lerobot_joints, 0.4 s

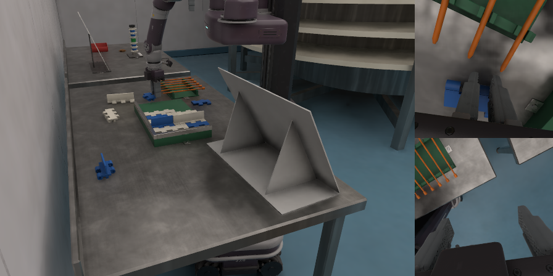R joints 70 16 11 110 0 42 -70, 185 -525 376, 0 0 -100, 0 -100 0, 94. L joints -48 89 -5 71 0 25 79, 372 -161 27, 0 0 -100, -51 86 0, 18. Torso joints 917. Base. Camera 254 1313 520, -7 -89 -44, -100 8 0
{"right_j1.pos": 69.6, "right_j2.pos": 16.2, "right_j3.pos": 11.1, "right_j4.pos": 110.2, "right_j5.pos": -0.1, "right_j6.pos": 42.4, "right_j7.pos": -69.6, "right_grip.pos": 100, "left_j1.pos": -48.1, "left_j2.pos": 89.3, "left_j3.pos": -4.9, "left_j4.pos": 70.6, "left_j5.pos": 0.5, "left_j6.pos": 24.6, "left_j7.pos": 78.6, "left_grip.pos": 19, "t1.pos": 916.5, "forward.pos": 0.0, "left.pos": 0.0, "turn_left.pos": 0.0}

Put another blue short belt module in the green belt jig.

{"right_j1.pos": 69.6, "right_j2.pos": 16.1, "right_j3.pos": 11.2, "right_j4.pos": 110.3, "right_j5.pos": -0.1, "right_j6.pos": 42.4, "right_j7.pos": -69.6, "right_grip.pos": 100, "left_j1.pos": -47.4, "left_j2.pos": 73.5, "left_j3.pos": -1.9, "left_j4.pos": 86.9, "left_j5.pos": 1.0, "left_j6.pos": 21.2, "left_j7.pos": 83.7, "left_grip.pos": 0, "t1.pos": 916.5, "forward.pos": 0.0, "left.pos": 0.0, "turn_left.pos": 0.0}
